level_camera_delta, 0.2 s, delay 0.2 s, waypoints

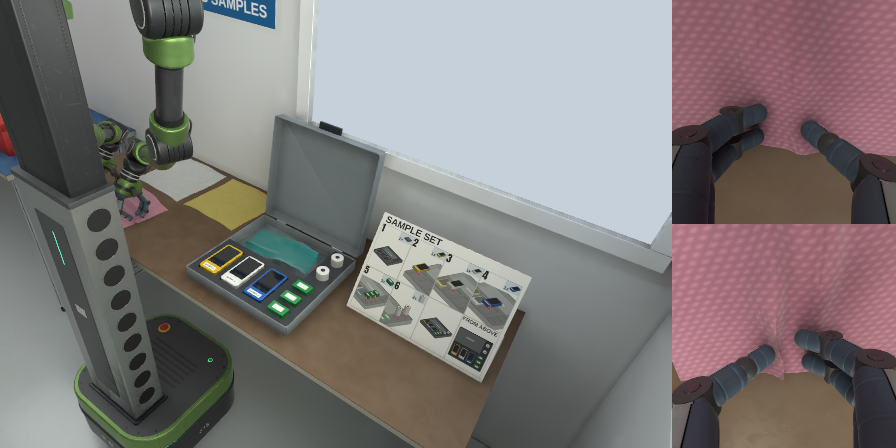R -623 966 1289, 1 100 1, 67 -1 75, 19, tips 0 -16 143, 12 17 145, -12 22 145. L -764 964 1423, 1 100 1, -67 1 -75, 29, tips 0 23 145, 12 -23 146, -12 -24 146. Base. Camera 982, 5 59 81, 100 -9 0

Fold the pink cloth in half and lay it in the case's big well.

R500502499500500500487t500506498i500495498m500490498 L500502499499500500490t500493498i500505498m500505498 B500501500
